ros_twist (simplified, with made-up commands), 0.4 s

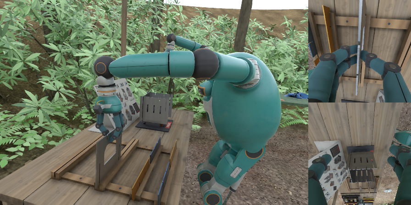R 384 -376 342, 4 20 -98, -99 17 0, 110, tips 0 -64 146, 12 64 147, -12 63 147. L 553 481 164, -8 2 -100, 98 -18 -8, 0, tips 0 8 145, 12 -6 146, -12 -6 146. Base. Camera 374 1049 448, 6 -96 -25, -99 -8 6

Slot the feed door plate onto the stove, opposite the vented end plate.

right_twist: {linear: {x: 0.000, y: 0.000, z: 0.000}, angular: {x: 0.00, y: 0.00, z: 0.00}}
right_gripper: {position: 0.110}
right_thumb: {thumb_x: 0.000, thumb_y: 0.000, thumb_z: 0.000}
right_index: {index_x: 0.000, index_y: 0.000, index_z: 0.000}
right_middle: {middle_x: 0.000, middle_y: 0.000, middle_z: 0.000}
left_twist: {linear: {x: -0.018, y: -0.061, z: 0.171}, angular: {x: 0.00, y: 0.00, z: 0.00}}
left_gripper: {position: 0.000}
left_thumb: {thumb_x: 0.000, thumb_y: 0.000, thumb_z: 0.000}
left_index: {index_x: 0.000, index_y: 0.000, index_z: 0.000}
left_middle: {middle_x: 0.000, middle_y: 0.000, middle_z: 0.000}
cmd_vel: {linear: {x: 0.000, y: 0.000}, angular: {z: 0.000}}
